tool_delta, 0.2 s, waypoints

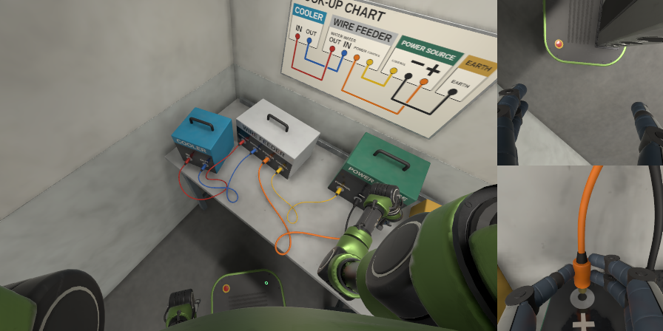R 557 886 283, 6 99 9, -81 0 58, 15, tips 0 -14 144, 12 19 146, -12 18 147. L -223 1069 -96, 0 100 -1, 12 -1 -99, 126, tips 0 75 145, 12 -74 147, -12 -74 147. Base. Head -7 57. Camera 1815, 0 84 54, 100 0 0

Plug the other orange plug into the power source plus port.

R493499501500500499485t500530483i500474489m500474488 L500500500 B500500500
